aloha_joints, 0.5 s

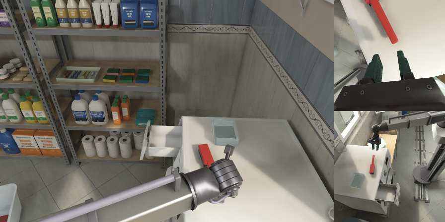R joints -26 173 173 22 -76 -58, 732 407 1245, 6 43 -90, 99 -15 -1, 34. Torso joints 940. Base. Camera 599 -19 1869, -4 79 -61, 100 5 0
[-0.455, 0.173, 0.173, 0.381, -1.324, -1.011, 0.36, 0.940, 0.000, 0.000, 0.000]

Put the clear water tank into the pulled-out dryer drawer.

[-0.418, 0.191, 0.191, 0.418, -1.377, -1.165, 0.36, 0.940, 0.000, 0.000, 0.000]
